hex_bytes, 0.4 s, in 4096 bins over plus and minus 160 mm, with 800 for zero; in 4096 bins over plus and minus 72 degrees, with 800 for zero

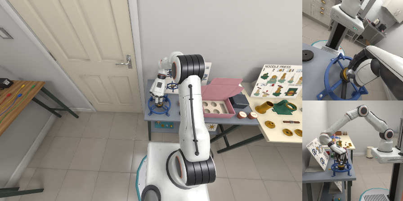R 73 730 517, 0 100 -5, -33 -4 -94, 18, tips 22 43 176, 34 80 177, 9 84 178, -14 61 80, -31 59 72. Base. Camera 829, 0 81 58, 100 0 0

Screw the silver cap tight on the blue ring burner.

7E87F47EA8058174E4CE97F67AF8037FF842802802843804800800800800800800800800800
